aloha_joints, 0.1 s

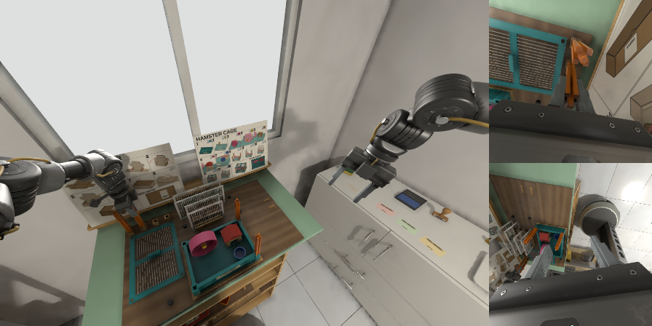R joints 123 57 -113 115 -71 27 16, 461 -324 1247, 0 31 -95, -71 -68 -22, 70. L joints 89 37 -126 58 -58 18 -129, 604 462 992, 0 0 -100, 91 41 0, 18. Torso joints 918. Base. Camera 136 -5 1626, 78 -4 -63, -6 -100 0
[1.561, 0.643, -2.205, 1.010, -1.006, 0.321, -2.252, 0.16, 2.144, 0.998, -1.977, 2.006, -1.240, 0.478, 0.273, 0.64, 0.918, 0.000, 0.000, 0.000]

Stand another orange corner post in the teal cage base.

[1.634, 0.676, -2.191, 1.102, -1.061, 0.300, -2.225, 0.00, 2.145, 1.000, -1.976, 2.009, -1.240, 0.478, 0.274, 0.64, 0.919, 0.000, 0.000, 0.000]
